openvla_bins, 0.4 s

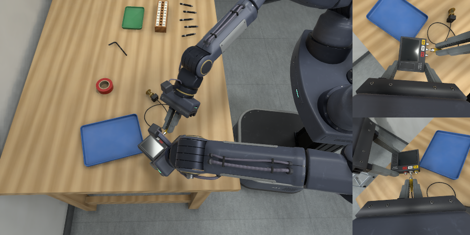R -24 31 761, -37 84 41, -74 -53 42, 9. L -39 113 722, -33 15 93, 70 -63 35, 69. Camera 775, 3 -46 -89

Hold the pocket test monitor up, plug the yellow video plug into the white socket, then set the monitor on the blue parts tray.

124 131 127 128 128 128 0 128 128 128 128 128 128 138
